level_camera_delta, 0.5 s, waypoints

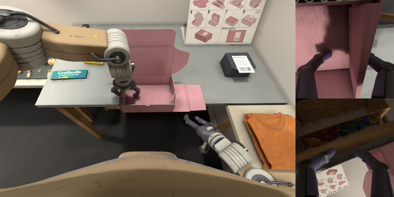R 205 577 230, -25 58 78, -92 -39 -1, 40, tips 0 -29 146, 0 28 146. L -101 544 339, -6 98 17, -100 -6 -1, 58, tips 0 39 146, 0 -36 146. Base. Head 0 60. Camera 564, 0 87 50, 100 0 0

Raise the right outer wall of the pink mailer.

R501509501523510499501t500500500i500500500 L497510499500500503510t500500500i500490504 B500500500 E500499
